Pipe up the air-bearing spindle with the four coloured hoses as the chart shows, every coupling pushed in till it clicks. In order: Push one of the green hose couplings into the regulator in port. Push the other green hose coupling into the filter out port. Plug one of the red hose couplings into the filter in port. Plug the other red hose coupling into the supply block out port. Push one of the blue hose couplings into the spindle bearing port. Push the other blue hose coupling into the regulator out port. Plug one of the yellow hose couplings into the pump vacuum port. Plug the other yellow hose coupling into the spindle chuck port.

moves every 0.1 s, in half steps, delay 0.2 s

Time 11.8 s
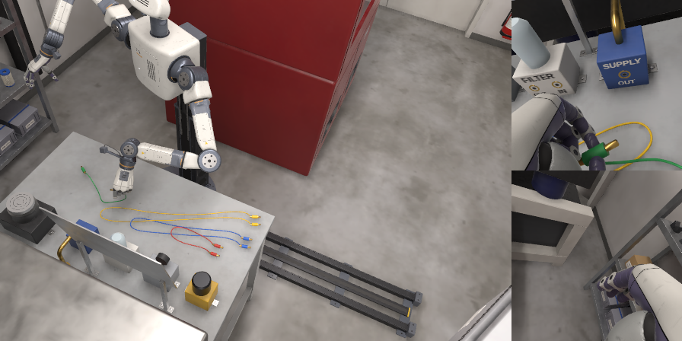C551 R285865653504600492414500449096t515488623i521606624m504606625r487607622l472604602e326771736 L391895521473596509497490599000t517465605i519443608m506455562r490458556l478458551e485853538

L597510435502440505500e550480507
L598514433502440505500e548480508
L596516432501440504500e543480509
L597518430501440504500t504479487i506526479r500499499l500500499
L597522430501442504500
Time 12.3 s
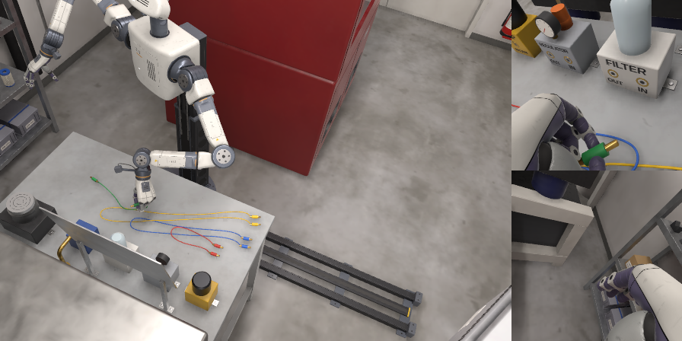C551 R285865653504600492414500449096t515488623i521606624m504606625r487607622l472604602e326771736 L414897505467594496450486585000t517465605i519443608m506455562r490458556l478458551e498848540

L598526426501444504500
L599530423501446504500
L594534421499452504500e520488503
L591536418499460504500
L572532423497474501500
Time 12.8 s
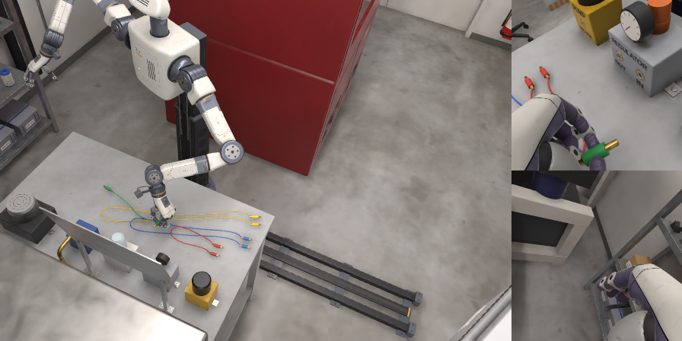C551 R285865653504600492414500449096t515488623i521606624m504606625r487607622l472604602e326771736 L437902488469593481417483554000t518465605i519443608m506455562r490457555l478458551e507845543

L543526443500488500500
L519518464
hold
hold
hold
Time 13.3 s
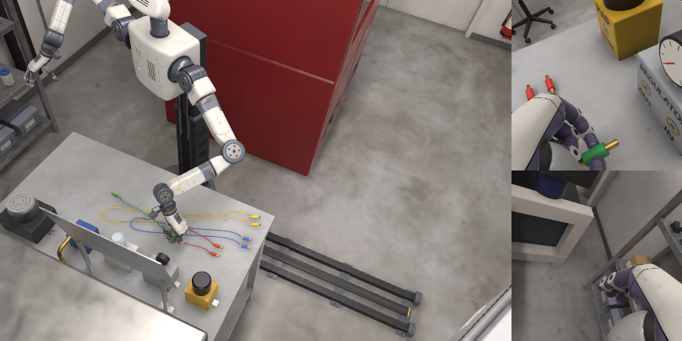C551 R285865653504600492414500449096t515488623i521606624m504606625r487607622l472604602e326771736 L450909473471593476410482540000t518465605i519443608m506455562r490457555l478458551e508844543

hold
L496504492503500497500
L491510482510502495500
L484518467516504491500
L478522454520504490500
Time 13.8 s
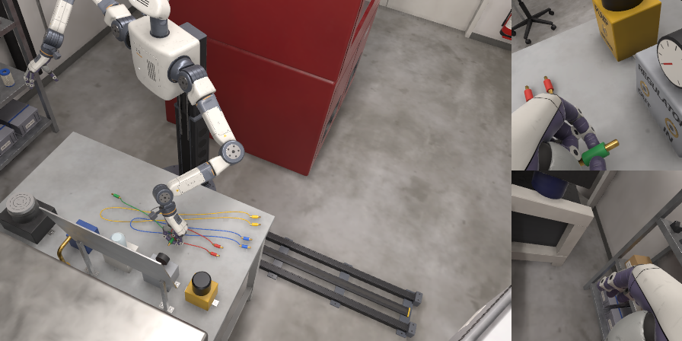C551 R285865653504600492414500449096t515488623i521606624m504606625r487607622l472604602e326771736 L450909473472593477410483540000t518465605i519443608m506455562r490457555l478458551e507844542

L473522450516504491500
L473518450510502495500
L480512461
L488504474
L495500485t503479488i506526478
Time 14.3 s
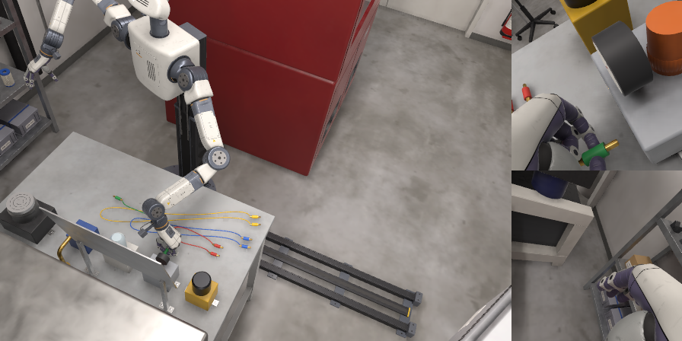C551 R284865653504600492414500449096t515488623i521606624m504606625r487607622l472604602e326771736 L445914463477597490410483541000t518465605i519443608m506455562r490457555l478458551e492849537

L496500488
L495500490
L493500491
hold
hold
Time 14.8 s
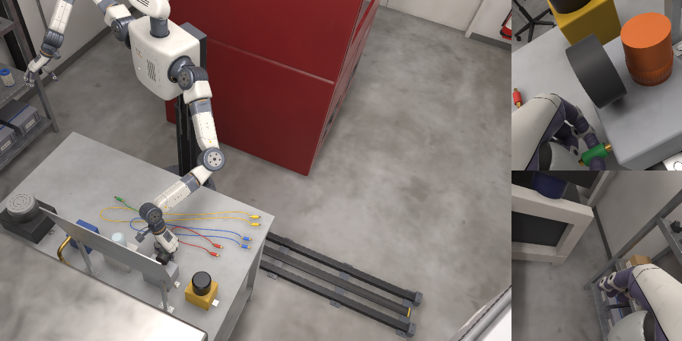C551 R285865653504600492414500449096t515488623i521606624m504606625r487607622l472604602e326771736 L443915459477597490410483541000t518465605i519443608m506455562r490457555l478458551e487850536

hold
L494500492
L490500486
L484498479
L478496477
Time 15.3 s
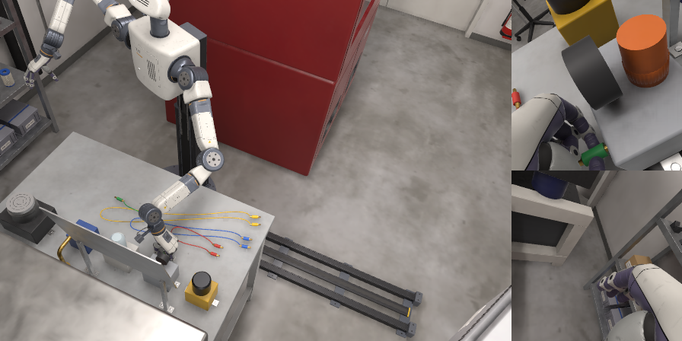C551 R285864653504600492414500449096t515488623i521606624m504606625r487607622l472604602e326771736 L443915458477597490410483540000t517465605i519443608m506455562r490457555l478458551e486850535

L478496477
L478496477t505478486i506525481
L480498478
hold
hold
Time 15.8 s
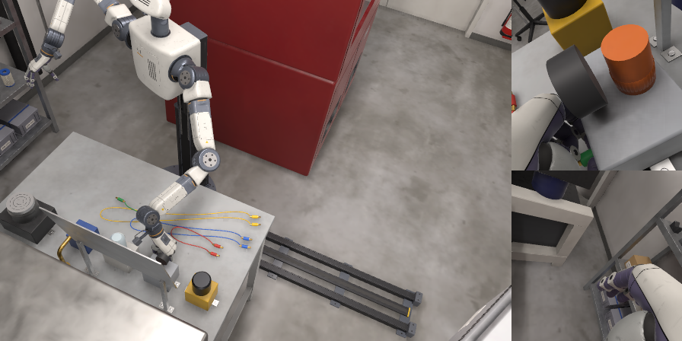C551 R285864654504600492414499449096t515488623i521606624m504606625r487607622l472604602e326771736 L442915456477597490410483540000t515464604i518443608m506455562r490457555l478458551e481850534

hold
hold
L491498495
L497500501
L501500504
L502500505
